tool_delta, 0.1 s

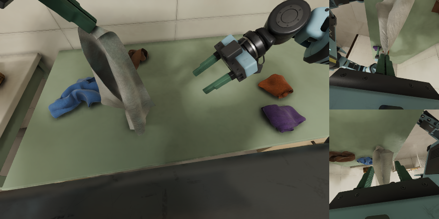R 110 287 278, -75 63 -21, 30 4 -95, 60. L -131 114 244, 64 76 7, -12 1 99, 2. Base. Head -8 58. Camera 1278, 0 85 53, 100 0 0

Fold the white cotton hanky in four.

R486492515507490508500 L468506488498494499498 B500500500 E500500
